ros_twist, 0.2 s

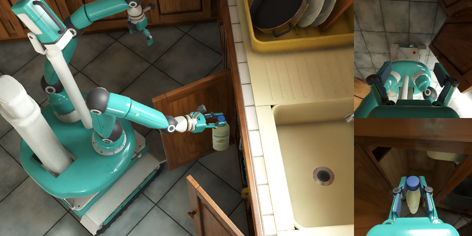R 365 -558 743, 80 -46 -38, -50 -87 0, 28. L 435 -54 824, 0 0 -100, 0 -100 0, 96. Camera -349 -1141 2274, 34 40 -85, 67 -74 -9

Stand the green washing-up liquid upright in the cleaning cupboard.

right_twist: {linear: {x: 0.011, y: -0.010, z: -0.079}, angular: {x: 0.00, y: 0.00, z: 0.00}}
right_gripper: {position: 0.000}
left_twist: {linear: {x: 0.000, y: 0.000, z: 0.000}, angular: {x: 0.00, y: 0.00, z: 0.00}}
left_gripper: {position: 0.096}
